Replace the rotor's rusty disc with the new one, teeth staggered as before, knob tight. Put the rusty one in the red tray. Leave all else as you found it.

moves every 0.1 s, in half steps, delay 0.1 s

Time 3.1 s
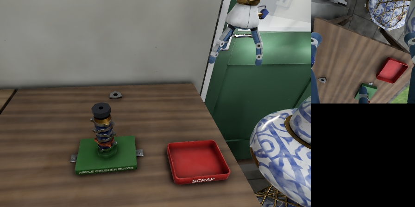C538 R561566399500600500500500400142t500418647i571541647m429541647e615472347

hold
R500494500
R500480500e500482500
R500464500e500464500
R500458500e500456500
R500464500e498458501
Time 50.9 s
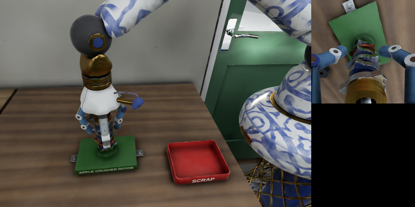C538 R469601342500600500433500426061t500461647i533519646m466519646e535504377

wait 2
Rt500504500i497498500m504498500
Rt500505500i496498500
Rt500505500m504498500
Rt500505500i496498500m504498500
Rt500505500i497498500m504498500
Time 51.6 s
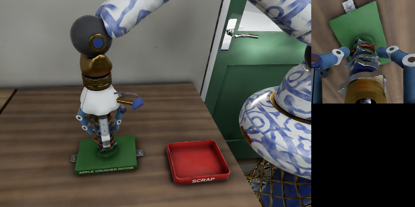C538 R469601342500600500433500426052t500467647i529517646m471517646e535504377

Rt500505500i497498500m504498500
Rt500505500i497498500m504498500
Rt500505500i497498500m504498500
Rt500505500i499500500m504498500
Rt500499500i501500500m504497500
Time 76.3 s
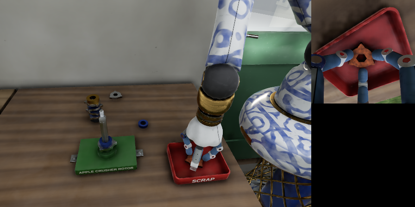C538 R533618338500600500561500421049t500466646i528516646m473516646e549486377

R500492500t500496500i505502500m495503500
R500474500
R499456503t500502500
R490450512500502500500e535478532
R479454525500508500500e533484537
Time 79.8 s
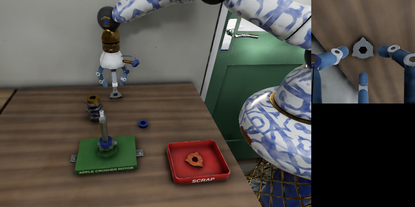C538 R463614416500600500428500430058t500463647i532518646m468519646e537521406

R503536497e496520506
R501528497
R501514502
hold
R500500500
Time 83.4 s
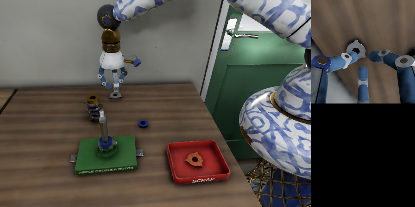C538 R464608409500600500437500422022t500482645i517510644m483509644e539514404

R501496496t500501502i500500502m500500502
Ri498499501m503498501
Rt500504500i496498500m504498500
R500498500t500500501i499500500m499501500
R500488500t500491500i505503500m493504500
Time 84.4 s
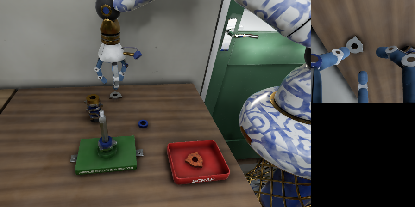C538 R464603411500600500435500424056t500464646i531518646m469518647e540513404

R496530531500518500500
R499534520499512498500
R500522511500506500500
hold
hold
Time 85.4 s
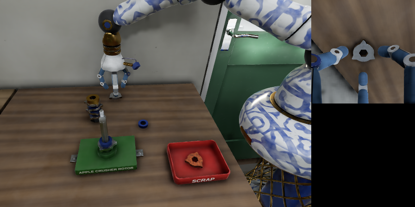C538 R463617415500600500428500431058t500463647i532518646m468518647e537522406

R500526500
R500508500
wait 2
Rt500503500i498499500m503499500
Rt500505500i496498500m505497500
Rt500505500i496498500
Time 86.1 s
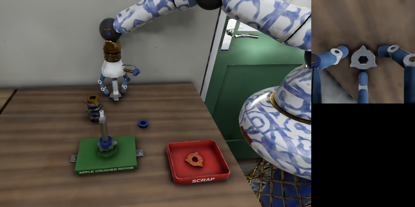C538 R463620415500600500428500431056t500464647i532518646m469518647e536524406

Rt500505500i496498500m505497500
Rt500505500i496498500m505497500
Rt500505500i496498500m505497500
Rt500505500i496498500m505497500
Rt500505500i496498500m501500500
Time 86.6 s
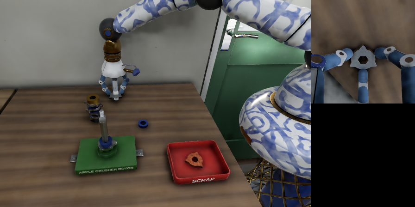C538 R463620415500600500428500431041t500472647i526515646m476514647e536523406

Rt500499500i496498500
Rt500503499i497498499m505497498
Rt500508497i491494496m512492495
Rt500511496i489494495m514491494
Rt500507497i493496497m509494496
Rt500504499i496498499m505497499
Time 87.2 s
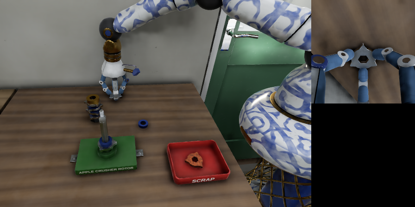C538 R463620415500600500428500431030t500478645i521512645m480511645e537523406

Rt500501500i496498499m506498498
Rt500502499i495498498m507497497
Rt500503499i493497498m508496497
R500502500t500504498i492496497m509496496
R501484496t500505499i491496497m510495496
R501462491t500506498i490495496m511495495
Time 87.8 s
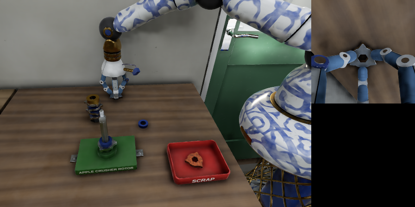C538 R463619415500600500428500431029t500478645i521511645m481510645e537522406

R503446478500488500500t500505498i492496496m509496496
R504442464500476500500i492496497
R504448452500470500500t500506497i491496496m510495495
R505454445499466498500t500508497i489495495m512494494
R504458441499464498500t500509496i487494494m513493493e510472488
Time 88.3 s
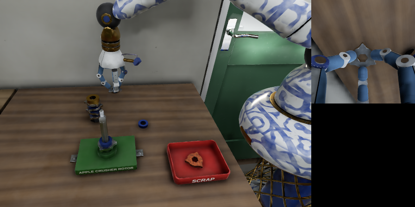C538 R464606406500600500442500419029t500478645i521511645m481510645e539511402

R507458442500464500500e507474491
R507458442500464500500
R507460442500464500500
R504460441499464498500
R504460441499466498500
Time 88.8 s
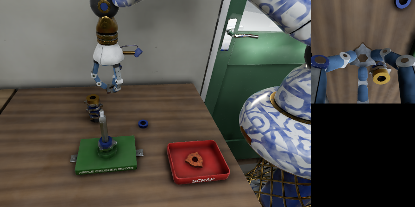C538 R465594389500600500473500404029t500478645i521511645m481510645e542504398

R506462440500466500500
R508462440500464500500
R506462440500464500500
R503464439500464500500
R505464438499464498500
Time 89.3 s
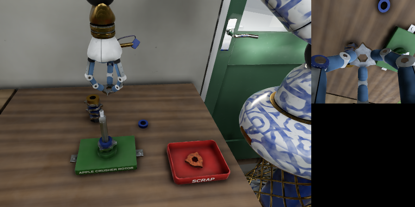C538 R466584373500600501507501400029t500478645i521511645m481510645e543499392

R506464440499464498500
R505464438500464500500
R507466438500466500500
R506472436498466501500
R506478434500464500500
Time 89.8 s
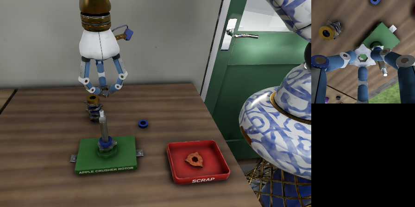C538 R468574356500600500541500409029t500478645i521511645m481510645e542496385

R505486437500466500500e488508479
R505496445499472498500
R504508464497484499500
R503518480498494501500
R502514493
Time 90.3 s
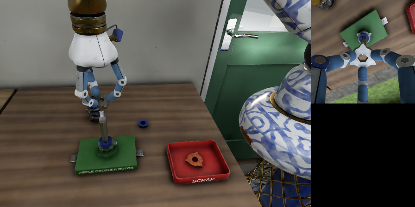C538 R469573342501600500562500421029t500478645i521511645m481510645e539498381

R499504498
R500500500
hold
R500502500
R500510500
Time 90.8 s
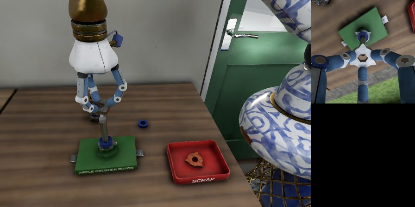C538 R469575341500600500562500421029t500478645i521511645m481510645e539499381

R502520499
R502524499
R500526500
R500526500
R500528500
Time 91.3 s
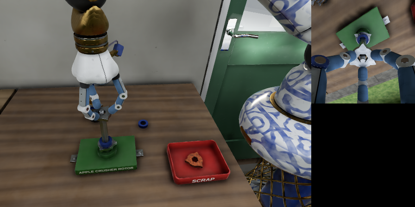C538 R469582341500600500562500421029t500478645i521511645m481510645e538501381

R500538500
R500550500
R500558500
R500562500
R500556500
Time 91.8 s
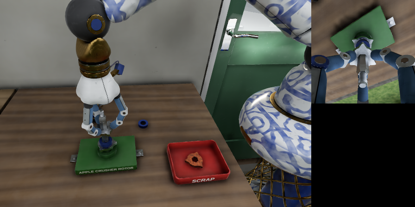C538 R469596341500600500562499422029t500478645i521511645m481510645e534506381

R500544500
R500524500
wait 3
Rt500507497i489494495m512494495
R500498500t500500499i496498498m504499498
Rt500493501i504503501m495504501
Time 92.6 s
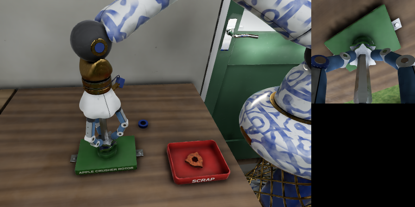C538 R469602341500600500562499421029t500478645i521511645m481510645e533509381

R500496500t500490501i507505501m491506501
Rt500491502i508505502m490506502
R500492500502500499500i505503501m494503501
R500474500e505492502
R502456499e511484507
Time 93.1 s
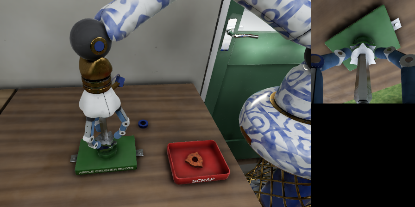C538 R469601341500600500562500422048t500468647i528516647m472516647e534508381

R503438501
R500426500
R499422498
R501424502
R505432507
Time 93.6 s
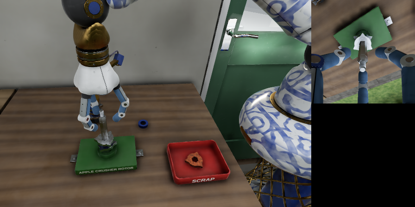C538 R469582341500600500562500421048t500468647i528516647m472516647e538500381

R511446513
R522470530
R532494548500500500500
R542518561
R549540569e538482556
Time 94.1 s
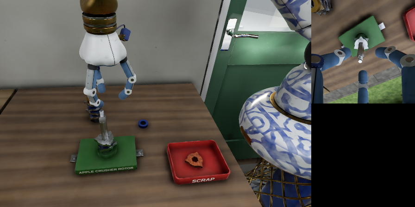C538 R475573349500600500562500421048t500468647i528516647m472516647e547492388

R548558568
R543570561
R540576556
R538578557
R536576553
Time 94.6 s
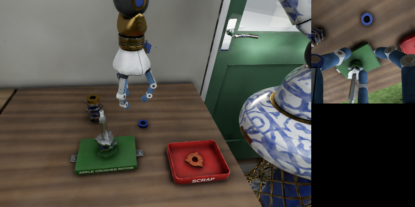C538 R488592366500600500562500421048t500468647i528516647m472516647e553492400

R534572545
R521560529
R509546514
R502526506
hold
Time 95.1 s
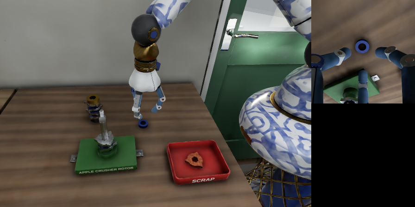C538 R494608375500600500562500422048t500468647i528516647m472516647e551496404

hold
hold
R499522498
R499544498
R497550499e478530504
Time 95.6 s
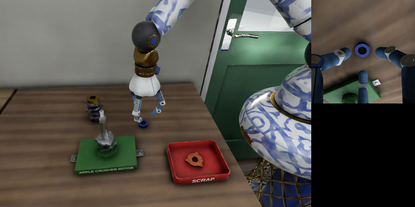C538 R494613375500600500562500422048t500468647i528516647m472516647e549498404

R499544503e482528504
R500526500501500502500e490514502
hold
hold
hold
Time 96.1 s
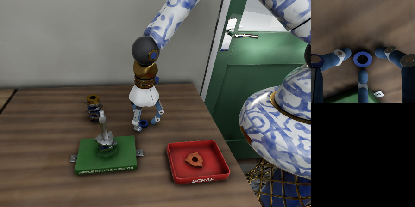C538 R494619375500600500562500421048t500468647i528516647m472516647e546502404

Rt500503500i497499500m503499500
Rt500505500i495498500m505498500
Rt500505500
Rt500505500i496497500m504497500
Rt500505500i496497500m504497500
Rt500505500i496497500m504497500
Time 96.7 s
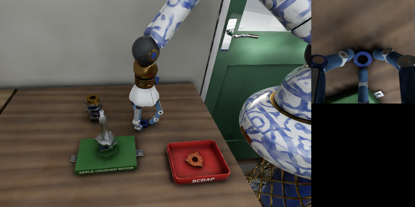C538 R493619375500600500562500421035t500475647i522513647m478513647e546502404

Rt500505500i495497500m505498500
Rt500505500i495497500m505498500
Rt500505500i495497500m505497500
Rt500503499i495498498m504497498
Rt500505497i492496496m507495496
hold
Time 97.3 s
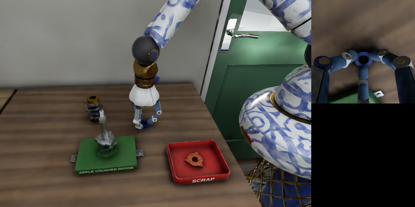C538 R493619375500600500562500421026t500480647i519511647m481511647e546502404

Ri494497497m506497497
Rt500504499i495497498m506497498
Rt500504499i494497497m507497497
R500500500t500505499i493496497m508496497
R500482500t500505498i491495496m509496496
R499460496t500506497i490495495m510495495
